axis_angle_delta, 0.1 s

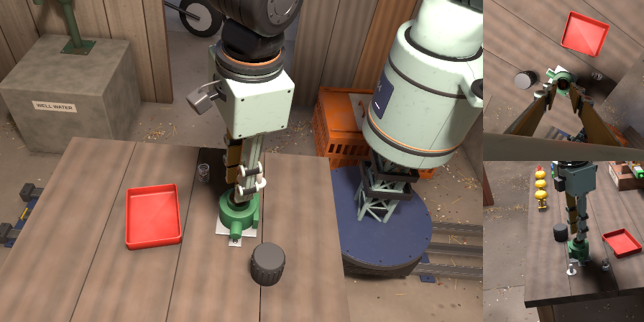R 528 512 111, 1 -1 -100, 41 -91 1, 35. Camera 521 947 620, 1 -69 -73, -100 -7 5

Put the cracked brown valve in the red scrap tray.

position: 0.0 0.0 -1.5; rotation: 0.92 0.40 -0.04 0.6
